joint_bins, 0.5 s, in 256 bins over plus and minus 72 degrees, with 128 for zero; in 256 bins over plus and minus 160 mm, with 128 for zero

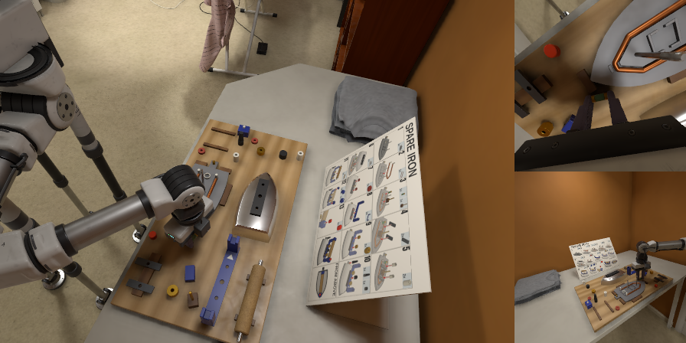R joints 79 90 -93 129 -91 88 -112, 602 -92 39, 0 0 -100, 31 95 0, 27. Torso joints 597. Base. Camera 786 -374 752, -10 59 -80, 96 27 7

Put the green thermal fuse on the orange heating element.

102 133 136 123 137 132 150 41 123 128 128 128
